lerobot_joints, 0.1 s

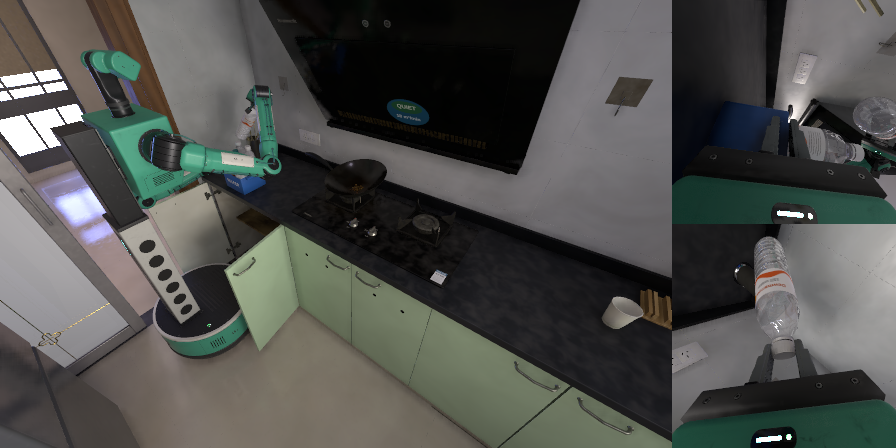R joints 61 16 -32 96 71 -75 33, 676 14 1245, 35 81 -47, -52 58 62, 30. L joints -8 8 0 107 -93 36 13, 567 164 898, 79 -61 0, 0 0 100, 14. Torso joints 702. Base. Camera -283 -1352 1687, 59 51 -63, 63 -78 -3
{"right_j1.pos": 60.8, "right_j2.pos": 15.9, "right_j3.pos": -32.1, "right_j4.pos": 96.3, "right_j5.pos": 70.6, "right_j6.pos": -75.2, "right_j7.pos": 32.6, "right_grip.pos": 28, "left_j1.pos": -8.5, "left_j2.pos": 7.6, "left_j3.pos": -0.1, "left_j4.pos": 106.7, "left_j5.pos": -93.0, "left_j6.pos": 36.2, "left_j7.pos": 13.3, "left_grip.pos": 13, "t1.pos": 702.0, "forward.pos": 0.0, "left.pos": 0.0, "turn_left.pos": 0.0}

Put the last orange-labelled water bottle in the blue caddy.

{"right_j1.pos": 59.4, "right_j2.pos": 17.5, "right_j3.pos": -30.7, "right_j4.pos": 106.1, "right_j5.pos": 71.0, "right_j6.pos": -77.3, "right_j7.pos": 40.6, "right_grip.pos": 0, "left_j1.pos": -8.6, "left_j2.pos": 7.6, "left_j3.pos": -0.1, "left_j4.pos": 106.5, "left_j5.pos": -93.1, "left_j6.pos": 36.2, "left_j7.pos": 13.1, "left_grip.pos": 0, "t1.pos": 702.0, "forward.pos": 0.0, "left.pos": 0.0, "turn_left.pos": 0.0}
